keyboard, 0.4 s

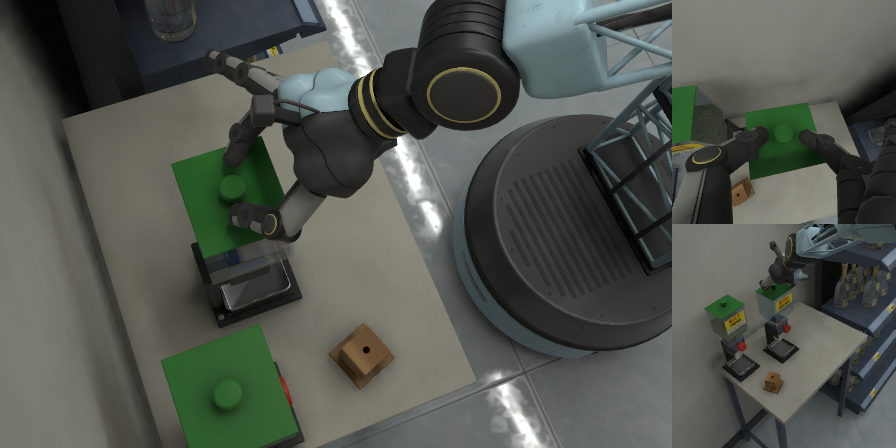R -40 687 275, -65 76 -8, -14 -1 99, 40, tips 0 -33 176, 30 125 157, 0 31 178, -30 124 157. Camera 1075, 7 94 32, 100 -8 0

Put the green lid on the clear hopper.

> d52 r41 w14 z28 thumb 0 -15 0 middle 0 14 0
